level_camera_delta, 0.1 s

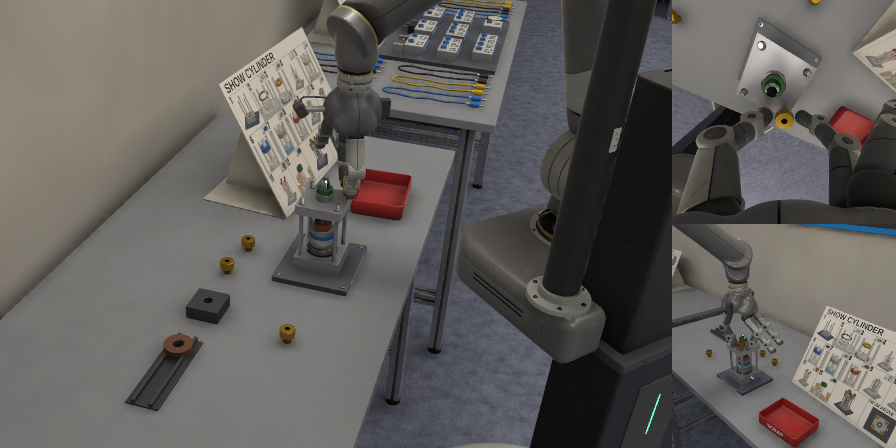R 57 650 1241, 0 100 0, -17 -1 99, 30, tips 0 -28 176, 30 125 157, 0 26 178, -30 125 157. Base. Camera 824, 3 51 86, 100 -6 0

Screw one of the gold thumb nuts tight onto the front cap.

R511501506500468500499t500501500i500500500m500499500r500501499 B500500500
